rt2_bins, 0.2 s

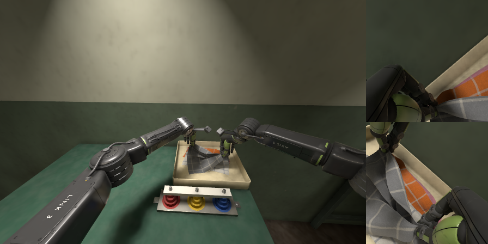R 616 -187 885, -7 7 -100, 99 14 -6, 0, tips 18 42 125, 22 54 127, 7 53 127, -12 47 122, -28 49 110. L 707 -31 883, 13 -7 -99, -98 17 -14, 0, tips 17 -40 125, 22 -51 126, 6 -48 124, -13 -47 122, -28 -49 109. Base. Camera 116 2 1307, 90 4 -44, 4 -100 0

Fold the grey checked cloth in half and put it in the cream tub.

0 129 128 127 128 128 128 255 128 128 128 128 128 128 128 128 128 128 128 128 128 128 128 129 128 124 128 128 128 255 128 128 128 128 128 128 128 128 128 128 128 128 128 128 128 128 128 128
